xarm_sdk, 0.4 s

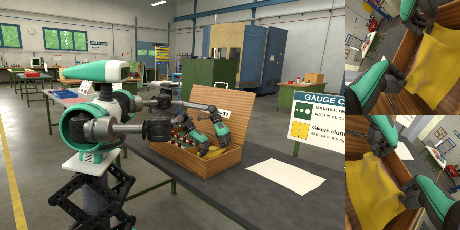R 527 108 89, 5 -4 -100, 97 -25 6, 0, tips 17 46 122, 22 58 126, 4 54 125, -12 49 122, -27 52 109. L 649 232 89, 19 10 -98, -32 95 3, 0, tips 16 -46 122, 17 -58 126, 3 -53 125, -13 -48 121, -27 -50 110. Base. Camera 468 -982 573, -9 96 -25, 99 10 3
right.set_servo_cartesian([527.5, 108.0, 88.8, 176.8, 1.4, 75.2])
right.set_gripper_position(0)
right.move_thumb(16.6, 45.7, 121.7)
right.move_index(21.6, 58.0, 125.8)
right.move_middle(4.4, 53.5, 124.9)
right.move_ring(-12.4, 49.3, 121.6)
right.move_little(-27.2, 51.5, 108.9)
left.set_servo_cartesian([648.9, 231.7, 89.4, 178.4, 12.4, -161.4])
left.set_gripper_position(0)
left.move_thumb(16.0, -46.0, 122.0)
left.move_index(17.5, -58.2, 126.5)
left.move_middle(3.5, -53.3, 125.1)
left.move_ring(-12.9, -48.1, 121.3)
left.move_little(-27.3, -49.6, 109.5)
base.move(0.0, 0.0, 0.0)

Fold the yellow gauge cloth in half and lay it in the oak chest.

right.set_servo_cartesian([537.8, 96.7, 65.5, 174.1, 3.2, 75.1])
right.move_thumb(18.4, 64.0, 112.4)
right.move_index(20.2, 41.2, 119.0)
right.move_middle(4.3, 47.4, 121.6)
right.move_ring(-12.4, 49.2, 121.7)
right.move_little(-27.1, 51.5, 108.9)
left.set_servo_cartesian([659.5, 221.0, 67.0, 181.0, 14.1, -161.8])
left.move_thumb(19.0, -66.1, 112.0)
left.move_index(20.0, -38.9, 118.8)
left.move_middle(4.2, -46.4, 121.3)
left.move_ring(-12.8, -48.4, 121.3)
left.move_little(-27.1, -50.0, 109.5)
